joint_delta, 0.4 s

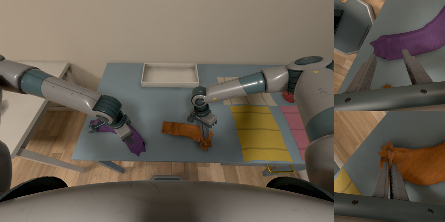R joints 76 31 -116 111 -96 82 -47, 398 -210 891, -33 -27 -91, 70 58 -42, 5. L joints 85 42 -121 140 59 -71 53, 362 190 959, 0 -1 -100, 78 63 0, 60. Torso joints 874. Base. Head 0 58. Camera 125 0 1584, 53 0 -85, 0 -100 0

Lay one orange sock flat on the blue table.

R471535486535374420536498 L500500500501499500501500 B500500500 E501500
